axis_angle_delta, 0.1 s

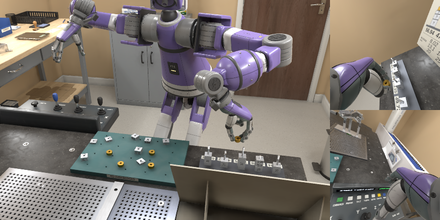R 350 -333 273, 0 0 -100, 95 -30 0, 96, tips 15 -12 123, 21 106 124, 4 106 125, -13 107 122. L 399 430 135, 0 -1 -100, 57 -82 0, 13, tips 15 -33 124, 24 -62 125, 7 -61 125, -10 -43 56. Camera 1225 640 695, -76 -44 -48, -50 87 -1

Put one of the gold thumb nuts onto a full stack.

right position: 0.0 0.0 0.0
left position: -0.5 4.6 0.1; rotation: 0.04 0.01 1.00 11.0; gripper: 0.0; thumb: 0.2 -1.4 -0.5; index: -0.2 0.9 -0.3; middle: 0.0 0.7 -0.3; ring: 0.0 0.0 0.0
